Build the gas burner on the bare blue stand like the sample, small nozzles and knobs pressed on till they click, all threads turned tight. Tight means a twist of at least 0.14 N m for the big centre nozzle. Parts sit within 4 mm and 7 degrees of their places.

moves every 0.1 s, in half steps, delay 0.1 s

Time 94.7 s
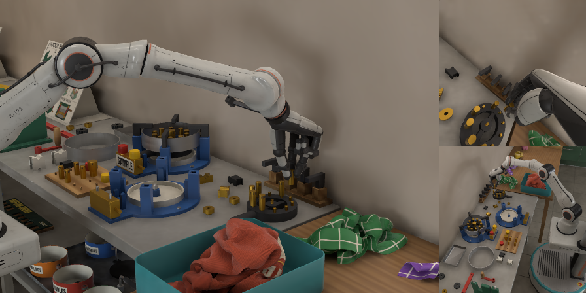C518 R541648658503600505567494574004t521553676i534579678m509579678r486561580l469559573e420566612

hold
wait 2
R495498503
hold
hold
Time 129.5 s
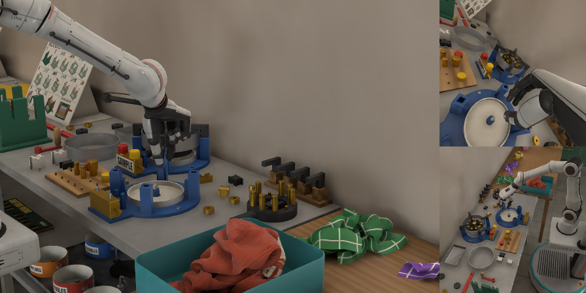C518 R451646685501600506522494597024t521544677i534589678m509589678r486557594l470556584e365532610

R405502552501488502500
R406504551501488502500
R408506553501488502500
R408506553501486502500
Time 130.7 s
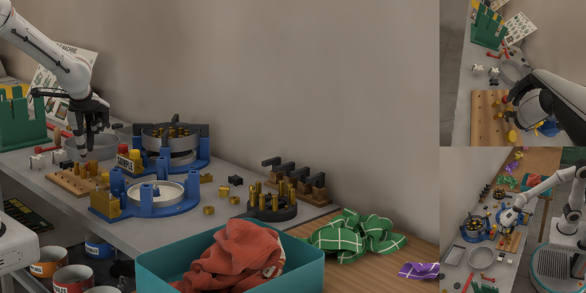C518 R392651718501600504496496600024t521544677i534589678m509589678r486557594l470556584e354530609

R491516504
R500508500501500502500
hold
hold
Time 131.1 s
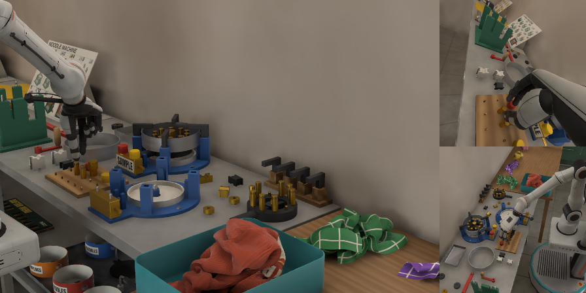C518 R390654719500600505495495600024t521544677i534589678m509589678r486557594l470556584e355531611

hold
hold
R503500498
hold
hold
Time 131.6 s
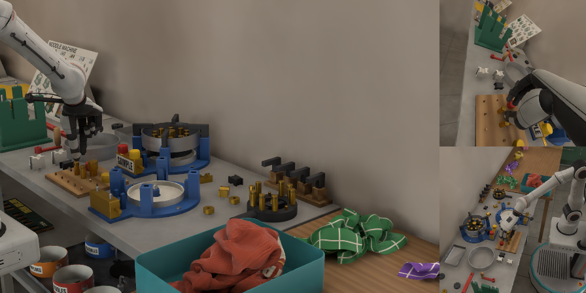C518 R390654719500600505496495600024t521544677i534589678m509589678r486557594l470556584e355531611

R500498497
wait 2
R494516499
R488534501
R490542500
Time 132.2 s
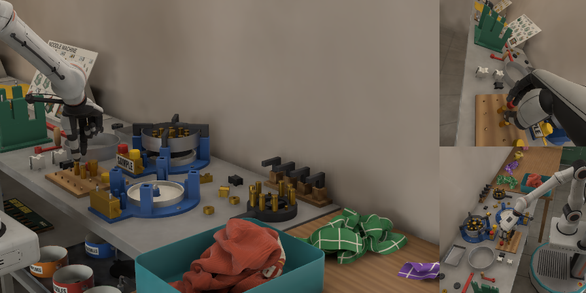C518 R389656719500600505495495600024t521544677i534589678m509589678r486557594l470556584e356531613

R496536498
R499520498
hold
hold
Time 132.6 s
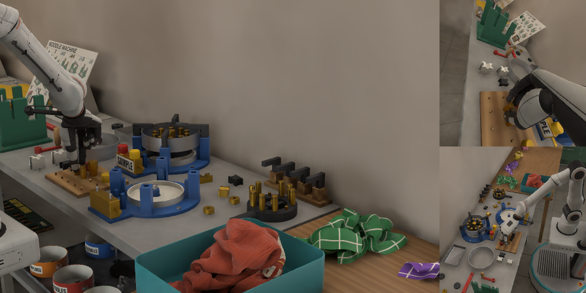C518 R389663719500600505496495600024t521544677i534589678m509589678r486557594l470556584e358532616

Rt500505500i500497500m500497500
Rt500507500i500495500m500494500
R502498499t500507500i500495500
Rt500506500i500495500m500494500
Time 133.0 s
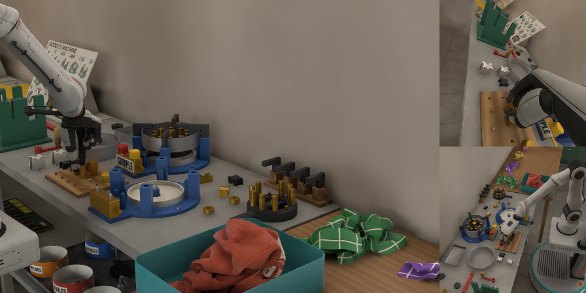C518 R388663719500600505495495600014t521549677i534585678m509585678r486557594l470556584e358531616

Rt500506500i500495500m500494500
Rt500503500i499494500m500494500
Rt500504498i499498499m500498499
Rt501511496i499496498m500497497r500500497l500500498
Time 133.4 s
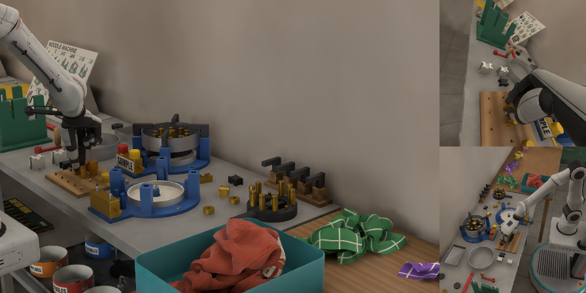C518 R389663720500600505495495600006t521552678i534581679m509579679r486557594l470556584e358531616

Rt502518494i498493497m500494496r500500496l501500496
Rt502519494i498491497m499492496r500500496l501501496
Rr500500496l501501496
Rr500500496l501501497
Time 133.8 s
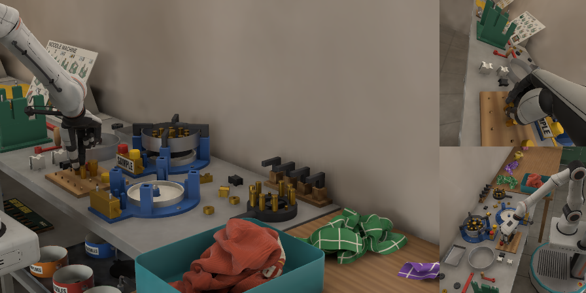C518 R389663719500600505495495600004t521555676i534582678m509579677r486557589l470556580e358532616

Ri498490496m500494497r500501496l500501497
Rr500501496l500501497
hold
R499494498m500495498r499501496l500501497
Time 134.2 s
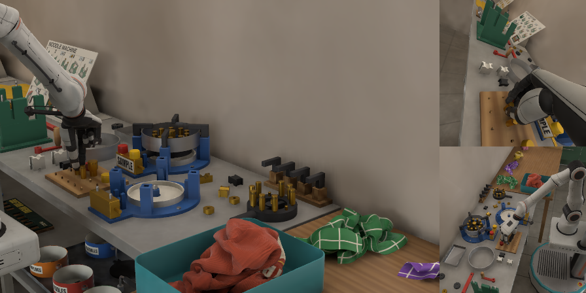C518 R389663719500600505495495600003t521555677i534582678m508578677r486558584l470558576e358532616

R499474498
R500448497
R505426497t501516494r500502498l500501498
R514416492
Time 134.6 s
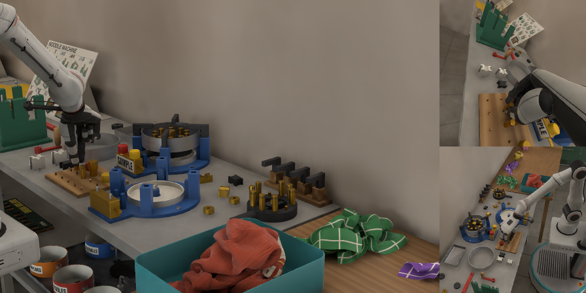C518 R389655719500600505495495600003t521555676i534582678m509578677r486559581l469559573e354531610

R545436481500504500500
R577464468500506500500
R596482462500506503500
R600488461500506503500
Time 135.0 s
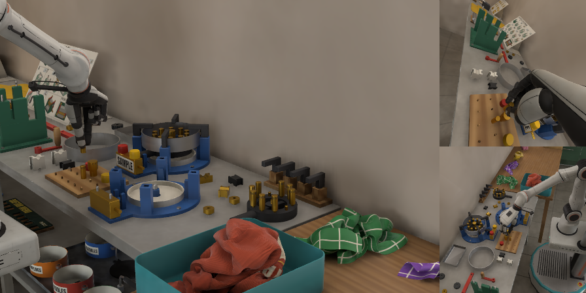C518 R400644715500600506498494600003t521555676i534582678m509578677r486560580l469560572e353530606

R602492460500508500500
R599494460499508498500
R601492459499508498500
R602494460499508498500
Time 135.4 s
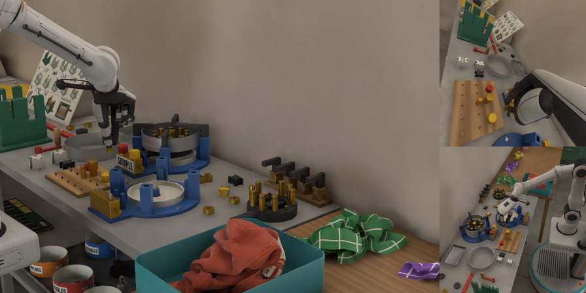C518 R421642707499600507504493600003t521555676i534582678m509578677r486560580l469560572e359531610

R600494461500508500500
R599496460500508500500
R597496461499506498500
R597498461499506498500
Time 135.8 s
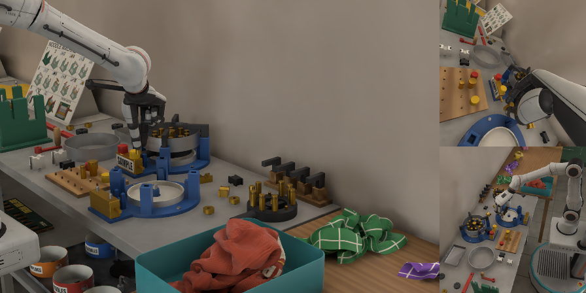C518 R443641699499600507509493599003t521555676i534582678m509578677r486560580l469560572e368533613

R597498461500508497500
R597498461500508497500
R597498461500508497500
R596500462500508500500
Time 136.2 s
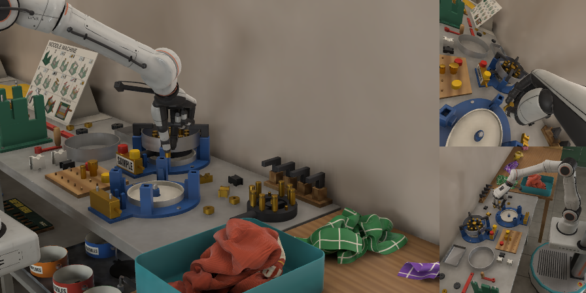C518 R465641691500600508514493599003t521555676i534582678m509578677r486560580l469560572e381537615

R594498460500508500500
R599498460500508497500
R596500462500506497500
R596502462500506497500
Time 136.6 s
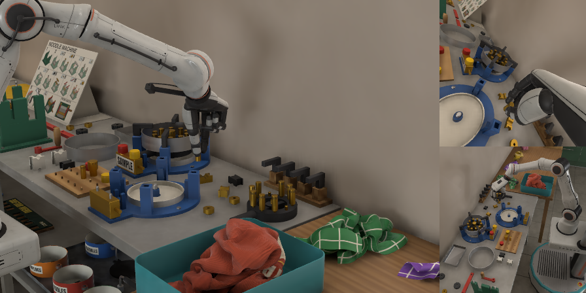C518 R483641684499600508519492598003t521555676i534582678m509578677r486560580l469560572e391541616

R596504462502508499500i497489496m500495498r500501499
R594506460502508499500
R594508460500508497500
R594508463500508497500
